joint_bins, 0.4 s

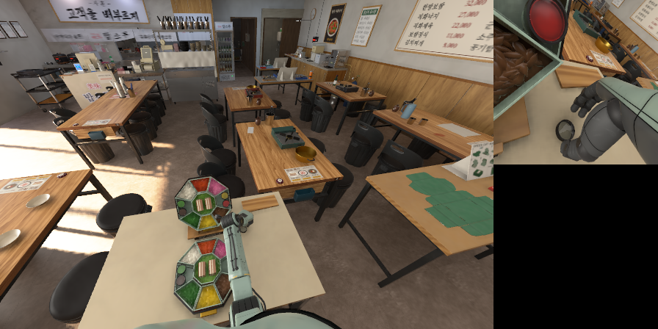R joints -51 13 80 -28 -69 52, 494 390 847, -1 -1 -100, 100 7 -1, 58, tips 19 18 149, 31 94 150, 8 95 150, -13 48 79. Torso joints 773. Base. Head 38 40. Camera 97 52 1764, 60 47 -64, 61 -79 0

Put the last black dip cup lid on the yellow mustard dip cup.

128 130 111 125 142 136 77 128 139 128 128 118 128 128 118 128 128 128 128 128 128 128 128 128 128
